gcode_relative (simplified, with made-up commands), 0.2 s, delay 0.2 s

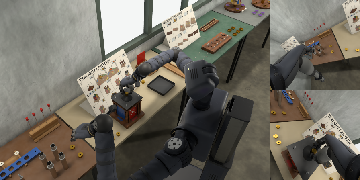R 496 -109 208, 0 0 -100, 97 23 0, 14, tips 15 31 124, 24 61 126, 6 59 124, -10 40 65, -21 39 58. L 443 343 347, 0 0 -100, -100 0 0, 96, tips 15 12 123, 21 -106 124, 4 -106 125, -13 -107 122, -28 -104 102. Base. Camera -26 826 1287, 32 -64 -70, -90 -45 0

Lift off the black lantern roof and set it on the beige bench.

T1 G91 G1 X0.2 Y-0.1 Z5.4 A0.0 B0.0 C0.0 S0.0
T1 M100 (index) -0.2 -1.4 -0.2
T1 M100 (middle) 0.3 -1.1 0.3
T1 M100 (ring) 0.0 -0.1 -1.1
T1 M100 (little) 0.2 -0.1 -1.7
